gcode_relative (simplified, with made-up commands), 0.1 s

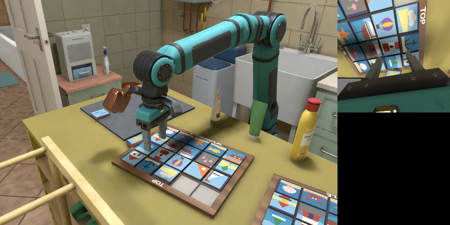R 766 -7 66, 0 0 -100, 97 23 0, 65. Camera 1180 494 507, -60 -64 -47, -73 68 1

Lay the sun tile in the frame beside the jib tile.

G91 G1 X-0.2 Y-16.8 Z-0.1 A0.0 B0.0 C-4.6 S68.4
